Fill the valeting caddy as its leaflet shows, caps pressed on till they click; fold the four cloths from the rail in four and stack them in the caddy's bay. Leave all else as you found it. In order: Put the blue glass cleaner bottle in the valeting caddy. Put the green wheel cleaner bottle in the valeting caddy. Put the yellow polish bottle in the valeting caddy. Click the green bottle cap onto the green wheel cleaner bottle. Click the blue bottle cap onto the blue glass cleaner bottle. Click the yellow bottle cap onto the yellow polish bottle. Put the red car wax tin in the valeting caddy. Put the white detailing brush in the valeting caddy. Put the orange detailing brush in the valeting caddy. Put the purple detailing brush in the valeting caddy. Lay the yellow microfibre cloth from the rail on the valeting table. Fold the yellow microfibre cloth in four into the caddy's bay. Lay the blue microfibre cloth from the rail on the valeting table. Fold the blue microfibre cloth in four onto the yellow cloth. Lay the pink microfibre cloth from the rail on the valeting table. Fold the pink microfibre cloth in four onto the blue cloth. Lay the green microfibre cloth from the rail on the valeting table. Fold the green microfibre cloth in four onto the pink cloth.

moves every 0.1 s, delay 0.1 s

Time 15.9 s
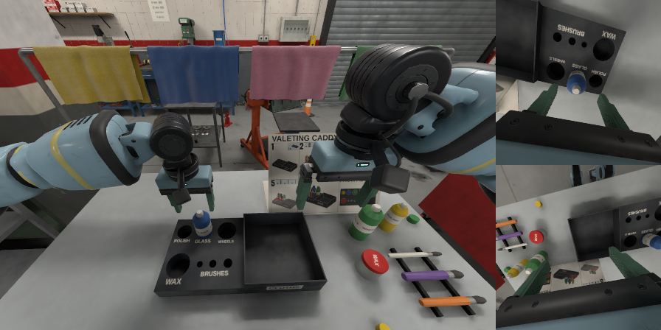C538 R542566303499600501400499495110e610546291 L467591319500600500400500495075e397544286

L470483492500500495500
L460491490500500493500
L454497488501500493500
L452499487500500493500
L452499487500500493500e462503456
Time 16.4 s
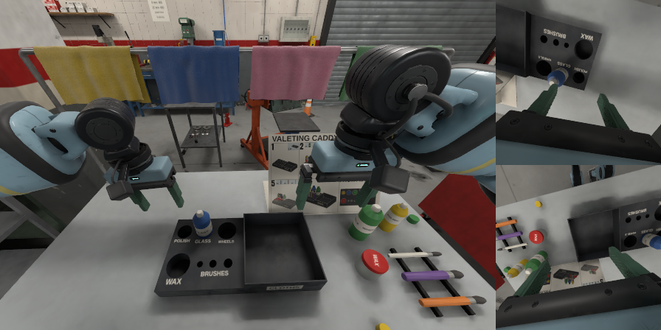C538 R542566303499600501400499495110e610546291 L449584314511599501401511495075e381543274

L452498488500500493500
L452498487500500493500
L452499487500500493500
L451498487500500494500
L452498487500500494500
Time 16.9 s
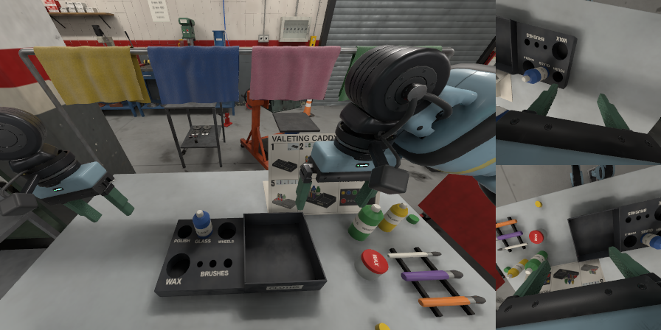C538 R542566303499600501400499495110e610546291 L423583308525597502403525495075e364546249

L454498487500500493500
L457498488500500493500
L463498489500500495500
L474499493500500497500
L484500496500500498500
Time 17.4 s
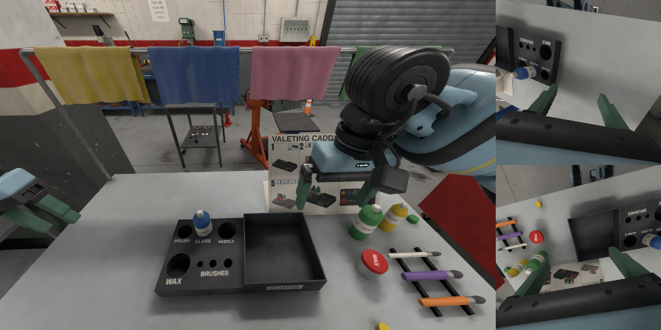C538 R542566303499600501400499495110e610546291 L401582302536593502407536496075e357547230

L493500498
hold
hold
hold
R502501501500502500500
R506503502500504500500e507496495
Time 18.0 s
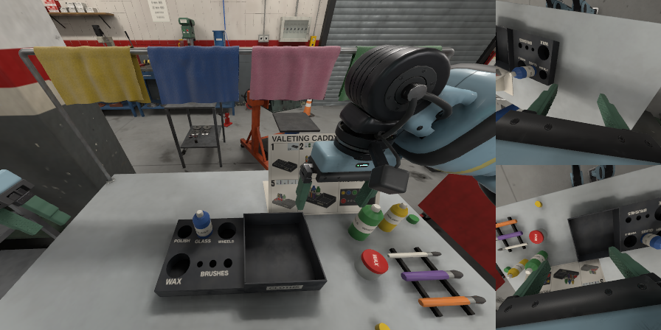C538 R542566303499600501400499495110e610546291 L398582302537593502407538496075e357547227

R512505505500507500500e516491489
R516506507500511500495e519490486
R520508508500514500500e520491484
R523510509500516500500e521493482
R524510510500516500500e521493481
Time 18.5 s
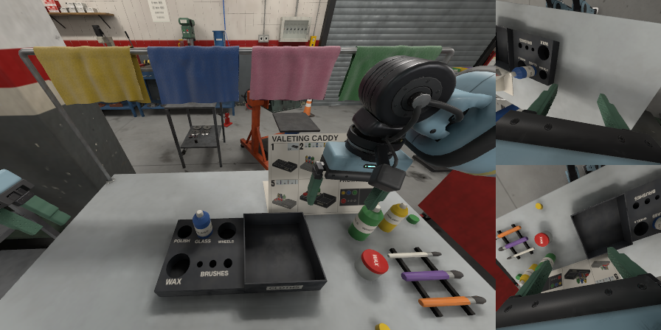C538 R550569306500600501401500514105e618542285 L398581301537593502407537496075e357547227

R524509511500516500495e518492482
R524510510500516500500
R524510510500516500500
R524510510500516500500
R524510510500516500495
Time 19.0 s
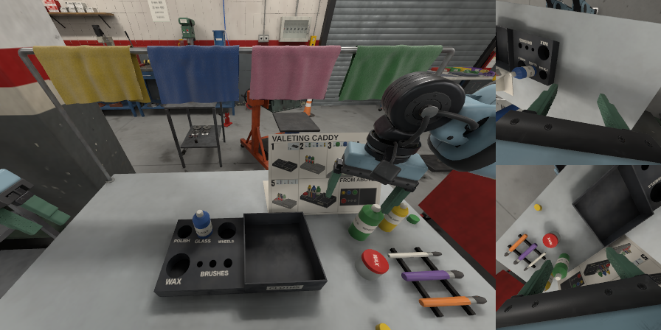C538 R563574312499600500410499543100e627540276 L398581301537593502407537496075e357547227

R524510510500517499500
R524510510500516499500
R524510510500516500500
R524510510500516500495
R524510510500516500500
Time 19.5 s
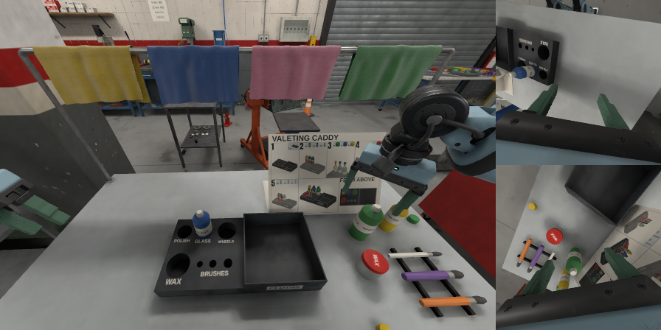C538 R576580317499600500427500568090e633544270 L398581301537593502407537496075e357547227

R523510510500516500500
R523510510500516499500
R523510510500516499496e505500492
R521509509500515500500
R519507508501513500500
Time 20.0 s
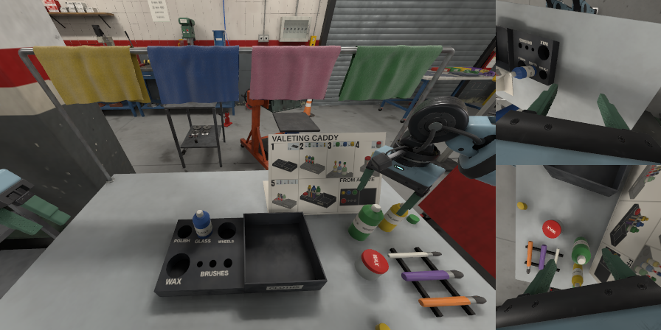C538 R588585323500600500451500587086e636546265 L398581302537593502407537496075e357547227

R513506505500509500500
R507502503500505500500
R503501501
hold
R500500500
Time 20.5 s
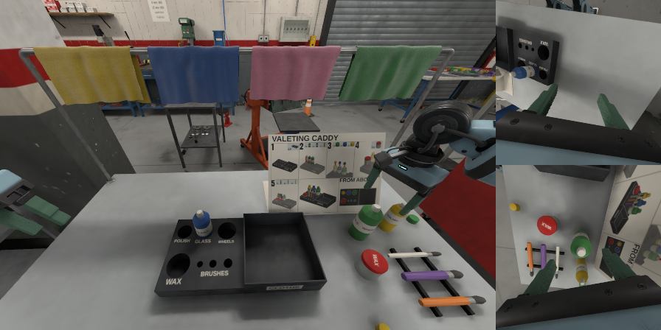C538 R593587325500600500461500592086e637546263 L398582302537593502407537496075e357547227

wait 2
R500503501
R501507502
R502515503
R503521504
R502527503
